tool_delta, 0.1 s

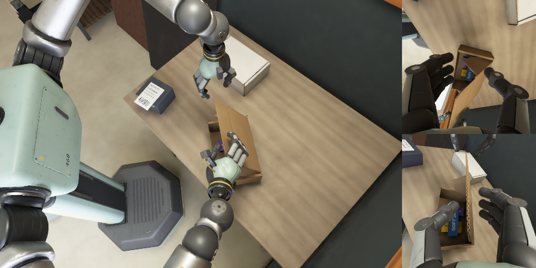R -4 706 271, 12 43 89, 86 -50 13, 35, tips 0 -27 145, 23 25 146, 0 25 147, -23 25 147. L -31 704 473, -4 100 -5, 95 5 30, 54, tips 0 37 145, 23 -35 147, 0 -35 147, -23 -35 146. Base. Camera 967, -10 91 40, 99 11 0

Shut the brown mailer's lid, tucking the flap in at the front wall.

R500499508500500500492t500505500i500495500m500495500r500495500 L500500500500500500501t500500500i500500500m500500500r500500500 B500500500
